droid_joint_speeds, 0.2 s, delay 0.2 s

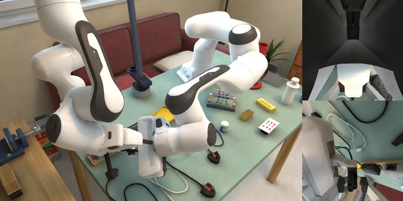R joints 17 -1 -24 153 57 55 -194, 430 -300 111, -5 71 -71, -63 -57 -53, 29. L joints 2 84 70 84 -11 47 -59, 432 -280 93, -62 -64 -45, -78 42 47, 24. Camera 951 -528 735, -68 42 -60, 52 85 1

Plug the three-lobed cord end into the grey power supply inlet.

[-0.22, -0.26, -0.16, -0.12, -0.51, 0.30, 0.25, 0.63, 0.12, -0.08, -0.07, -0.14, -0.14, 0.21, -0.15, 0.99]
